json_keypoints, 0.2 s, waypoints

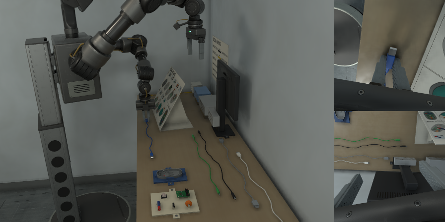R 565 -285 454, 0 0 -100, 0 100 0, 110. L 412 89 12, 0 0 -100, 97 -24 0, 13. Base. Camera -64 -1618 755, 31 88 -37, 93 -35 -4
{"right": {"points": [565.0, -284.8, 574.4, 564.9, -349.8, 454.4, 564.9, -219.8, 454.3]}, "left": {"points": [412.4, 88.6, 132.0, 428.4, 84.6, 12.0, 396.6, 92.6, 12.0]}, "base": [0.0, 0.0, 0.000]}

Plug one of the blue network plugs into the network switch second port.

{"right": {"points": [565.1, -284.8, 574.3, 564.9, -349.8, 454.3, 565.0, -219.8, 454.3]}, "left": {"points": [413.3, 90.5, 148.9, 423.3, 88.1, 28.9, 403.9, 93.0, 28.8]}}
